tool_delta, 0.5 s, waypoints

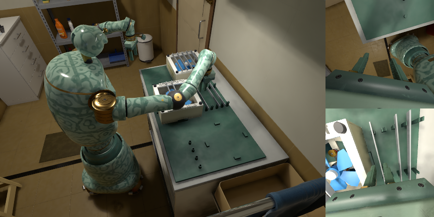R 207 728 833, 0 100 0, 97 0 25, 20. L -226 665 1124, 0 100 0, -25 0 -97, 60. Base. Camera 1659, -3 73 68, 100 4 0

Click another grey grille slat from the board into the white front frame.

R501500554500500500500 L500500500 B500500500
